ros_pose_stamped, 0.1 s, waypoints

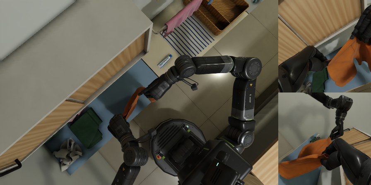R 508 -57 322, 32 31 -89, -18 95 27, 0, tips 13 29 122, 21 41 122, 4 44 124, -13 51 123, -27 89 109. L 522 115 330, 24 -15 -96, -97 4 -24, 0, tips 21 -45 124, 20 -55 127, 5 -41 123, -12 -47 122, -28 -49 110. Base. Camera 476 50 1179, 8 -9 -99, -71 -70 0
right_pose: {position: {x: 0.5083, y: -0.0574, z: 0.3222}, orientation: {x: -0.065, y: 0.971, z: 0.148, w: 0.176}}
right_gripper: {position: 0.0000}
right_thumb: {thumb_x: 0.0131, thumb_y: 0.0288, thumb_z: 0.1225}
right_index: {index_x: 0.0206, index_y: 0.0409, index_z: 0.1221}
right_middle: {middle_x: 0.0039, middle_y: 0.0436, middle_z: 0.1236}
right_ring: {ring_x: -0.0134, ring_y: 0.0514, ring_z: 0.1233}
right_little: {little_x: -0.0271, little_y: 0.0892, little_z: 0.1092}
left_pose: {position: {x: 0.5222, y: 0.1155, z: 0.3303}, orientation: {x: -0.679, y: 0.721, z: -0.138, w: 0.033}}
left_gripper: {position: 0.0000}
left_thumb: {thumb_x: 0.0206, thumb_y: -0.0452, thumb_z: 0.1238}
left_index: {index_x: 0.0205, index_y: -0.0554, index_z: 0.1270}
left_middle: {middle_x: 0.0046, middle_y: -0.0414, middle_z: 0.1227}
left_ring: {ring_x: -0.0124, ring_y: -0.0472, ring_z: 0.1219}
left_little: {little_x: -0.0277, little_y: -0.0486, little_z: 0.1096}
base: {forward: 0.0000, left: 0.0000, turn_left: 0.000}

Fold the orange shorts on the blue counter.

right_pose: {position: {x: 0.5104, y: -0.0607, z: 0.3235}, orientation: {x: -0.058, y: 0.970, z: 0.152, w: 0.180}}
right_thumb: {thumb_x: 0.0174, thumb_y: 0.0454, thumb_z: 0.1175}
right_index: {index_x: 0.0188, index_y: 0.0319, index_z: 0.1169}
right_middle: {middle_x: 0.0048, middle_y: 0.0398, middle_z: 0.1204}
right_ring: {ring_x: -0.0119, ring_y: 0.0439, ring_z: 0.1195}
right_little: {little_x: -0.0279, little_y: 0.0887, little_z: 0.1097}
left_pose: {position: {x: 0.5227, y: 0.1192, z: 0.3295}, orientation: {x: -0.680, y: 0.720, z: -0.136, w: 0.034}}
left_gripper: {position: 0.0008}
left_thumb: {thumb_x: 0.0193, thumb_y: -0.0742, thumb_z: 0.1081}
left_index: {index_x: 0.0190, index_y: -0.0319, index_z: 0.1172}
left_middle: {middle_x: 0.0048, middle_y: -0.0376, middle_z: 0.1207}
left_ring: {ring_x: -0.0124, ring_y: -0.0471, ring_z: 0.1219}
left_little: {little_x: -0.0277, little_y: -0.0485, little_z: 0.1096}
base: {forward: -0.0001, left: 0.0000, turn_left: 0.000}
